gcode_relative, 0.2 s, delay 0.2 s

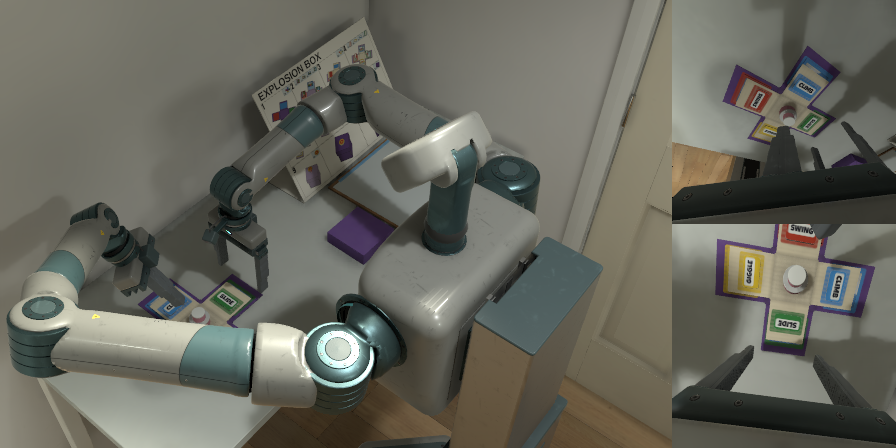R 544 -1 52, 1 0 -100, 100 1 1, 110. L 560 169 109, -32 -31 -89, 65 -76 3, 0. Base. Camera -356 746 1431, 44 -52 -73, -77 -64 0

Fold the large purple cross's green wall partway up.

T2 G91 G1 X-3.5 Y-2.6 Z-15.6
